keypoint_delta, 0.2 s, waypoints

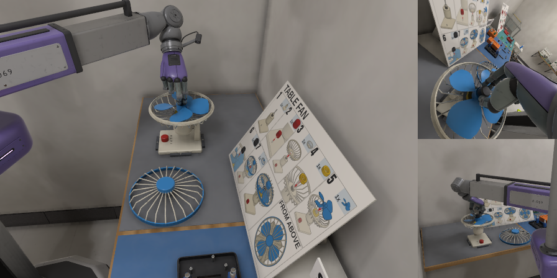R -82 418 753, 0 100 0, 18 0 -98, 20, tips 15 29 122, 24 64 123, 7 65 123, -8 28 65, -17 31 56. Camera 596, 1 61 79, 100 -1 0

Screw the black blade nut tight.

R500499500503500486498500513t500503500i500499500m500498500r500501498l501499501
